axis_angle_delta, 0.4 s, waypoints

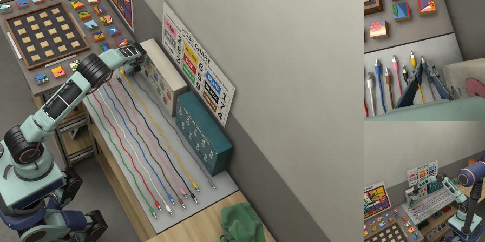R 618 272 25, 10 42 -90, 99 -8 7, 14. Base. Camera -12 -875 1543, 37 42 -83, 81 -58 6

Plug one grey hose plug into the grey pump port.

position: -0.8 -3.3 8.7; rotation: 0.04 0.03 -1.00 24.0; gripper: 0.0
